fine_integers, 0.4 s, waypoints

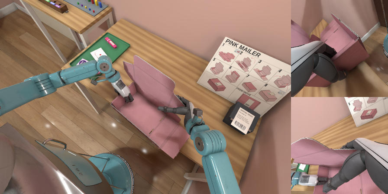R 509 -142 1008, -3 94 -34, 87 -14 -47, 96, tips 15 -13 123, 21 106 124, 4 106 125. L 480 88 825, 1 1 -100, 6 100 1, 24, tips 15 -29 123, 21 -66 124, 4 -68 124. Base. Camera 240 -197 1553, 38 24 -89, 57 -82 2
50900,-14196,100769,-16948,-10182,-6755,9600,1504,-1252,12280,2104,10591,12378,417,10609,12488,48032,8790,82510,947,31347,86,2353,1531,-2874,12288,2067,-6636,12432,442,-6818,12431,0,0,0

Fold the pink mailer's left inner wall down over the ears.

50895,-14174,100748,-16949,-10179,-6753,9600,1515,-1152,12360,2100,10675,12383,416,10609,12484,48080,9182,82628,945,31337,-1527,110,1564,-4028,12098,2086,-5661,12250,443,-6273,12417,2,10,2
